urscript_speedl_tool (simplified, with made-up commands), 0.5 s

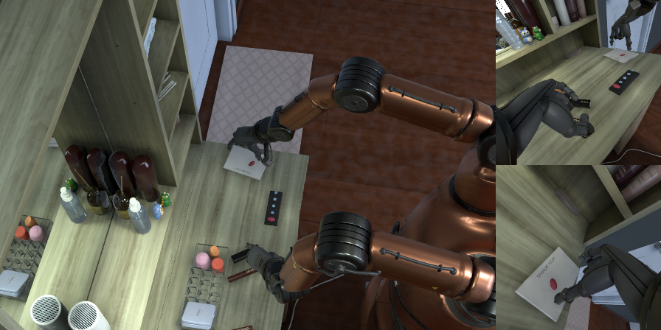R -62 1652 968, -1 100 0, -93 -1 38, 52, tips 13 -5 105, 13 83 105, 5 36 62, -8 34 55. L -3 1623 661, 22 86 45, 90 0 -44, 19, tips 13 -17 90, 14 -62 91, 5 -36 62, -9 -34 56. Camera 1693, -3 87 49, 100 3 0

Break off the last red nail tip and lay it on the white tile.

right: speedl(in_tool([0.112, -0.136, -0.017, 0.00, 0.00, -0.21]), a=5)
right: rq_move(185)
right: set_thumb([0.003, 0.037, -0.027])
right: set_index([0.002, -0.040, -0.026])
right: set_middle([0.000, 0.000, 0.000])
right: set_ring([0.000, 0.000, 0.000])
left: speedl(in_tool([0.000, 0.000, 0.000, 0.00, 0.00, 0.00]), a=5)
left: rq_move(195)
left: set_thumb([0.000, 0.000, 0.000])
left: set_index([0.000, 0.000, 0.000])
left: set_middle([0.000, 0.000, 0.000])
left: set_ring([0.000, 0.000, 0.000])
